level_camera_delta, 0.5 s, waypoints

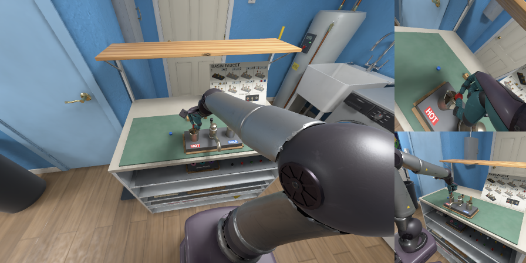R -13 449 471, 0 100 0, -49 0 87, 5, tips 18 32 107, 18 59 108, 7 45 63, -10 43 56, -22 42 51. Base. Head -7 46. Camera 580, 0 72 70, 100 0 0

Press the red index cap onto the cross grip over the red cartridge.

R501505498500544500495t502515491i503485491m500500500r500500500l500500500 B500500500
